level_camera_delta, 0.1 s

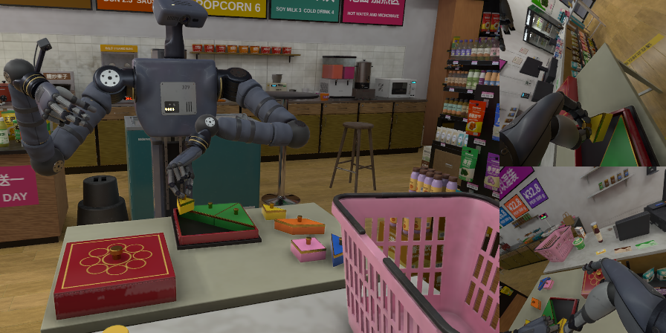R -401 138 1014, 84 50 20, 18 9 -98, 96, tips 15 -12 123, 23 106 124, 6 106 125, -10 40 66, -21 39 59. L -187 381 1128, 18 93 -33, 82 5 57, 5, tips 16 -34 124, 24 -54 125, 6 -55 125, -10 -43 56, -22 -42 51. Base. Camera 482, 0 25 97, 100 -2 0

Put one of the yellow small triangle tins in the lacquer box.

R500500500t500500500i500500500m500500500r500499500l500500500 L500503500501500497495t500484494i499505497m499510495r500500500l500500500
